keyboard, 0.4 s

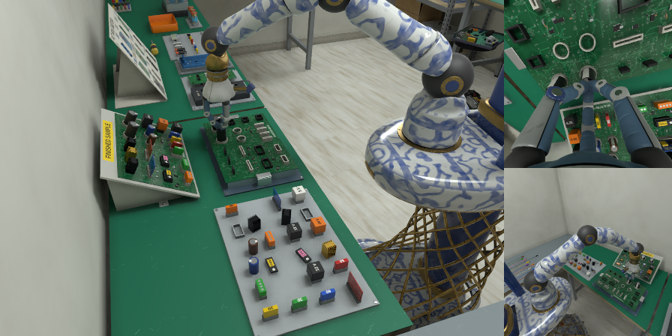R -105 610 994, -1 100 0, -49 -1 -87, 0, tips 0 -7 147, 6 4 147, -6 4 147. Base. Camera 697, -1 62 79, 100 2 0

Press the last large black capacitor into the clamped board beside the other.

> a1 r9 thumb 0 1 -1 index -3 -1 -2 middle 2 -2 -2
